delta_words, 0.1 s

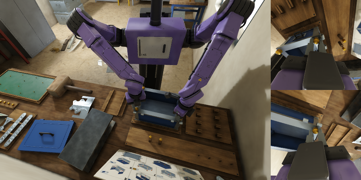R -22 626 374, 0 100 0, -97 0 -23, 18. L 205 627 308, 0 100 0, -72 0 -70, 18. Base. Camera 765, -3 78 62, 100 4 0

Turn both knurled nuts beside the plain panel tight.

R right 5 down 2 away 1 cw 26 close 18 L right 3 down 1 away 3 cw 26 close 18 B500500500
